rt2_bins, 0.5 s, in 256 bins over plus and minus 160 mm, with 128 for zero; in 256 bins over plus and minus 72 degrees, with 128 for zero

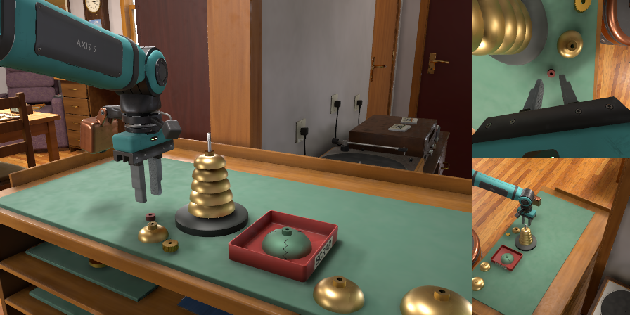R 685 143 66, 0 0 -100, -100 4 0, 32. Camera 137 -337 341, 85 45 -28, 47 -89 -1

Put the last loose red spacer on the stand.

0 128 127 119 128 128 128 181
